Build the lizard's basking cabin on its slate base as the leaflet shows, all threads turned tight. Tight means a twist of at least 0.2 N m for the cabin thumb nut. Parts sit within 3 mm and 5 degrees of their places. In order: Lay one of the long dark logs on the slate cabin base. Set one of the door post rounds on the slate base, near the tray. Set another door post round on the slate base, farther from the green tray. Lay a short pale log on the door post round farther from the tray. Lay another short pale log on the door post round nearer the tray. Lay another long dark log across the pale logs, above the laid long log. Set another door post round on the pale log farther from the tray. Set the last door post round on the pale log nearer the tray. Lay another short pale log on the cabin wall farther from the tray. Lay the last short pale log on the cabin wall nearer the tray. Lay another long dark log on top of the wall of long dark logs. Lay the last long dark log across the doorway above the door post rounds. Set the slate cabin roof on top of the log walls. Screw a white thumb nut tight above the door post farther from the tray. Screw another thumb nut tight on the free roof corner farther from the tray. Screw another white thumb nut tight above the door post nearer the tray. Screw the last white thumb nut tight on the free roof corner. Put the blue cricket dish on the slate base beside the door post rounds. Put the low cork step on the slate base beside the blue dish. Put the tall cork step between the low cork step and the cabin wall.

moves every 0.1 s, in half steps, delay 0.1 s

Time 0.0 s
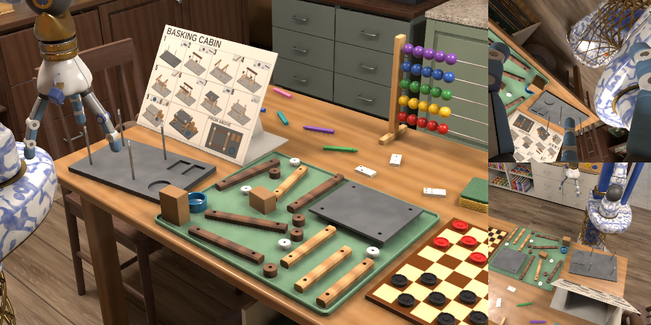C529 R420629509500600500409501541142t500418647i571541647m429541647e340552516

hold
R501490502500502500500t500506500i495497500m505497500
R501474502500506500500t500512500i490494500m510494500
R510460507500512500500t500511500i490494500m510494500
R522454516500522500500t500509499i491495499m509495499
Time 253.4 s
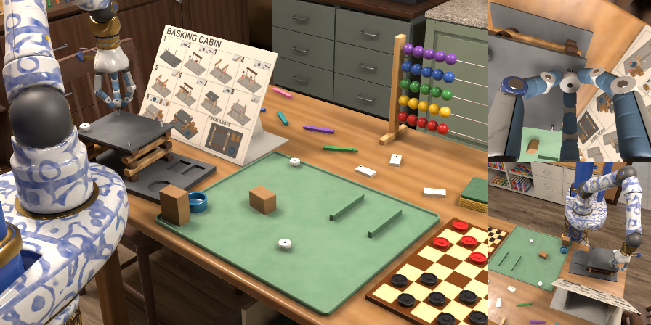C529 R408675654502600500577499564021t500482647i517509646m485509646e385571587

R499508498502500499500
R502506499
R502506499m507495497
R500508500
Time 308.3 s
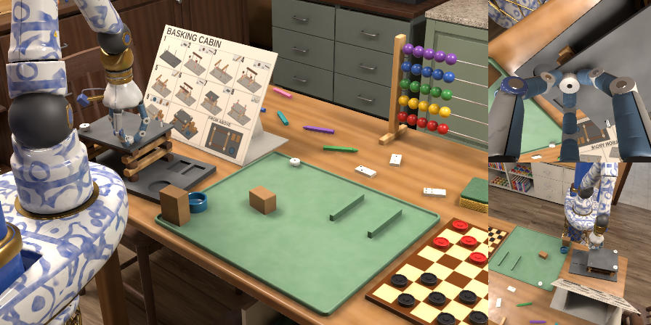C529 R421680608500600500529500596020t500482646i516509646m485509647e402552563

R500498500500618500500
R500500500500616500500
R500500500500618500500
R500498500500618500500
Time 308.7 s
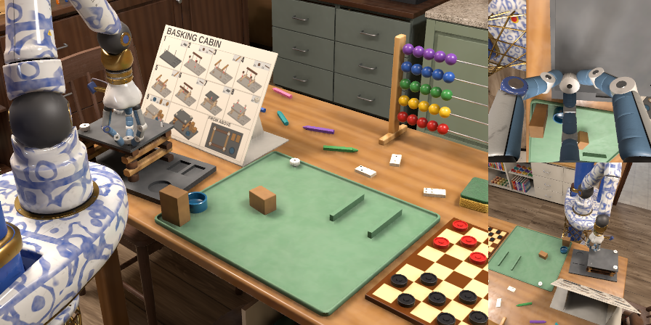C529 R421680608500600500592500540020t500482646i516509646m485509647e396553565

R500498500500618500500
R500500500500618500500e458512511
R500500500499618498500
R500500500499618498500
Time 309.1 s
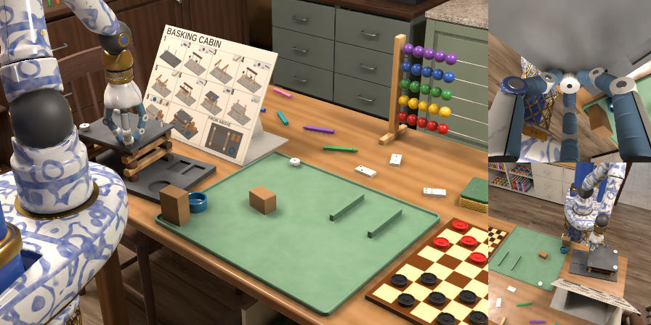C529 R421680608500600500590500457020t500482646i516509646m485509647e390554567

R500498500502618499500
R500498500502618499500
R500500500500618500500
R500500500500618500500
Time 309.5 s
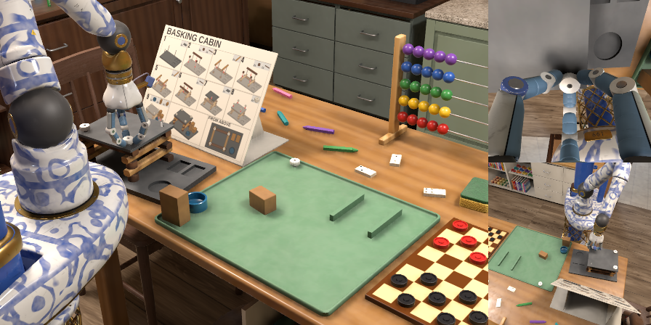C529 R421680608500600500526500403020t500482646i516509646m485509647e381558569

R500500500499618498500m511491493
R500500500499618498500
R500500500500606500500t500505498i495498498m505495497
R502498499500588500500t500500501i499500500m500500501
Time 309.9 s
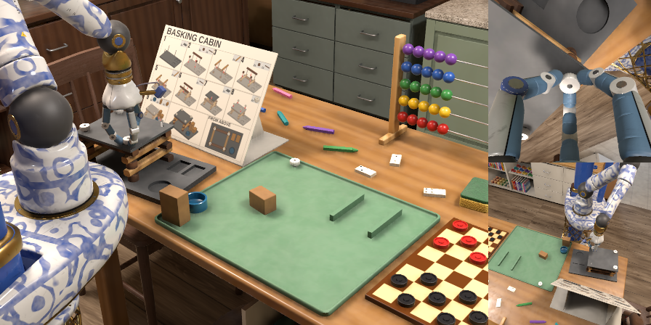C529 R421680608501600500445500417020t500482646i516509646m485509647e371563572

R502498499500556500500t500499500i501501500m499501500
R500500500t500498500i501501500m499501500
R500500500500486500500t500498499i502501499m498500499e501500502
R500500500500456500500t500497500i502501500m498501500
